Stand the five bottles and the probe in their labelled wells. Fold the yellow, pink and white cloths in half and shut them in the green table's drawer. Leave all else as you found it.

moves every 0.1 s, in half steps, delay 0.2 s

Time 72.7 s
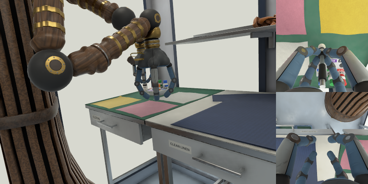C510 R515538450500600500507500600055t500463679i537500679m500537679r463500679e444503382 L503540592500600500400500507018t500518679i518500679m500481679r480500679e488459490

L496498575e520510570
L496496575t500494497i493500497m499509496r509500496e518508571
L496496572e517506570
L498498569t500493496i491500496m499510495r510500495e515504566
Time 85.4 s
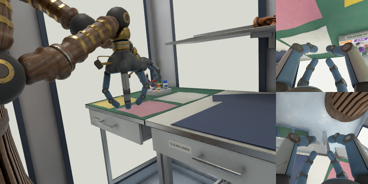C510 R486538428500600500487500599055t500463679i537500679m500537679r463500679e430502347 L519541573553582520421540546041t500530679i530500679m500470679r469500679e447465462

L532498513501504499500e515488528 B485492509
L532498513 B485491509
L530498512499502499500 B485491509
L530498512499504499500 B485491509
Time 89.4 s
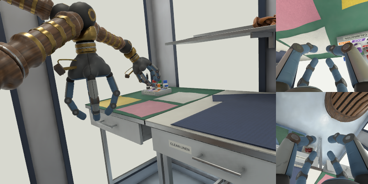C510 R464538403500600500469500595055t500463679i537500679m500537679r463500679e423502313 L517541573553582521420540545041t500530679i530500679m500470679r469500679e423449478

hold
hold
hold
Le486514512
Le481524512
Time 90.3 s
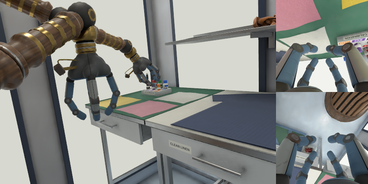C510 R464538403500600500469500595055t500463679i537500679m500537679r463500679e423502313 L518541573553582521420540545041t500530679i530500679m500470679r469500679e419454478

Le482516516
Le481514518
Le481512521
Le481512521
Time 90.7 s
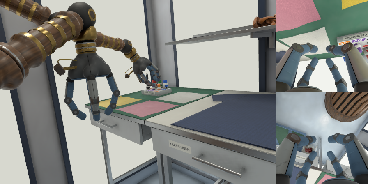C510 R464538403500600500469500595055t500463679i537500679m500537679r463500679e423502313 L518541573553582521420540545041t500530679i530500679m500470679r469500679e416459480

Le482510519
Le482508519
L497496500e482506522
Le482506522
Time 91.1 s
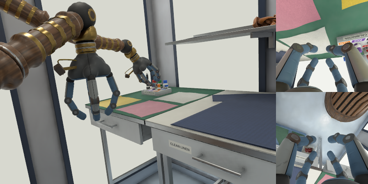C510 R464538403500600500469500595055t500463679i537500679m500537679r463500679e423502313 L518541573553582521420540545041t500530679i530500679m500470679r469500679e412462482

Le482506522
Le484504523
Le485502522
Le485500522
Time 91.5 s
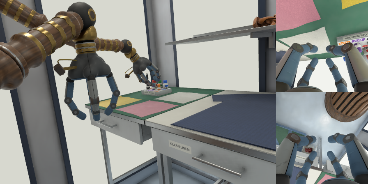C510 R464538403500600500469500595055t500463679i537500679m500537679r463500679e423502313 L518541573553582521420540545041t500530679i530500679m500470679r469500679e408465485

Le487498523
hold
hold
hold
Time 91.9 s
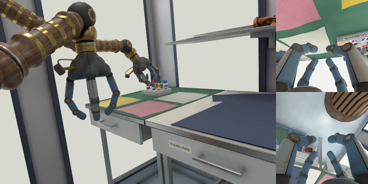C510 R464538403500600500469500595055t500463679i537500679m500537679r463500679e423502313 L518541573553582521420540545041t500530679i530500679m500470679r469500679e405466488

L488500492
L477500484501498499500r501500500
L459502473501494496500
L442504465501492496500
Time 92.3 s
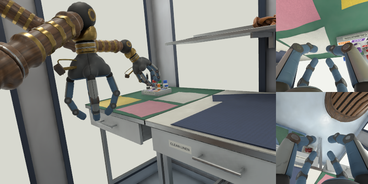C510 R464538403500600500469500595055t500463679i537500679m500537679r463500679e423502313 L516541572553582521420540545041t500530679i530500679m500470679r469500679e402470485

L429508456501492496500
L420510451504490496500t500499500m500501500
L417512448504488496500t500496498i495500498m500505498r504500498
L417512448503490494500t500498500i499500500m500502500r501500500
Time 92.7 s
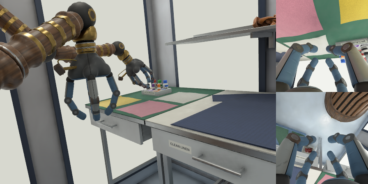C510 R464538403500600500469500595055t500463679i537500679m500537679r463500679e423502313 L503542564554580525419542541041t500530679i530500679m500470679r470500679e388488471

L417512448503490494500t500498499i497500499m500503499r503500499
L417512448503490494500t500500501i500500501m500499501r499500501
L417512448503490494500t500498499i498500499m500503499r501500499
L417512448501490496500t500496498i494500498m500507497r506500498
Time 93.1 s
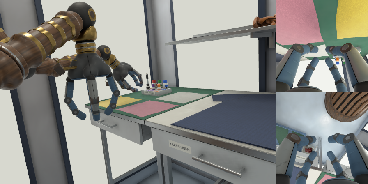C510 R464538403500600500469500595055t500463679i537500679m500537679r463500679e423502313 L486545553555577532417544535035t500528678i528500678m500473678r472500678e368501458

L417512448501490496500t500499500i500501500m500501500r499500500
L417512448503490494500t500498499i497500499m500502499r502500499
L416512449504488496500t500502502i503500502m500496502r498500502
L417512448504488496500t500501500i499500500m500501500r500501500
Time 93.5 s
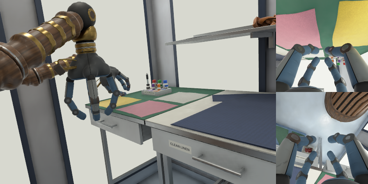C510 R464538403500600500469500595055t500463679i537500679m500537679r463500679e423502313 L468547542555575537417547529030t500525678i525500677m500476677r474500677e347508448

L419514449503490494500t500497499i495500498m500505498r505500498
L423518451501492496500t500500501i501500501m500499501r500500501
L430524455503494497500t500499500i499500500m499500500r500500501
L440534456503494497500t500502501i503500502m500496502r498500502
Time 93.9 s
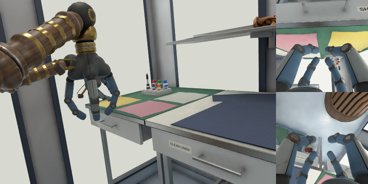C510 R464538403500600500469500595055t500463679i537500679m500537679r463500679e423502313 L450550531554572543416549523027t500524677i523500677m500478677r476500677e324509440

L449546461i502500501
L456552465
L465554470
L474554478
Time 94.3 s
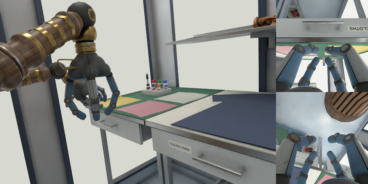C510 R464538403500600500469500595055t500463679i537500679m500537679r463500679e423502314 L438558522554570546416550521032t500526679i525500678m500474679r474500679e309507435

L485552489
L494548495
L501542501
L507540507
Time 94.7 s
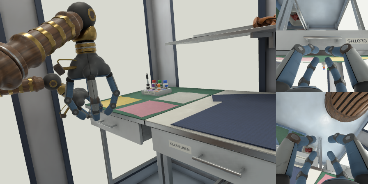C510 R464538403500600500469500595055t500463679i537500679m500537679r463500679e423502314 L433570519554570546416550521032t500526679i526500679m500474679r474500679e307506434

L507536507
L506530505
L504520504
L500512503
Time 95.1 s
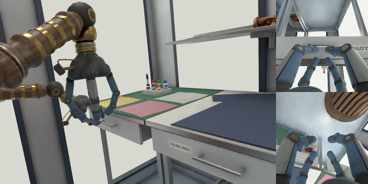C510 R464538403500600500469500595055t500463679i537500679m500537679r463500679e423502314 L435579520554570546416550521032t500526679i526500679m500474679r474500679e310507435

L499504501
hold
hold
L500502500
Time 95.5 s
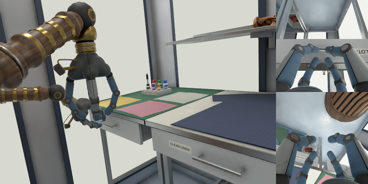C510 R464538403500600500469500595055t500463679i537500679m500537679r463500679e423502314 L435582521554571546416550521032t500526679i526500679m500474679r474500679e311507435

L503504503
L506508505
L509512508
L512514511
L513518512
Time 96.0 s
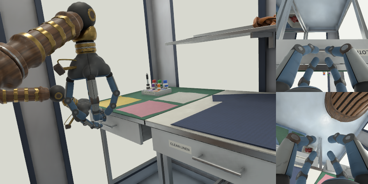C510 R464538403500600500469500595055t500463679i537500679m500537679r463500679e423502314 L436583522554571546416550521032t500526679i526500679m500474679r474500679e313508436

L515518511
L513518509
L510516510
L510512510
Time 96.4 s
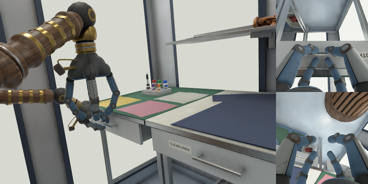C510 R464538403500600500469500595055t500463679i537500679m500537679r463500679e423502314 L440587524554570546416550521032t500526679i526500679m500474679r474500679e318508438

L507508507
L502506504
L499502501
hold
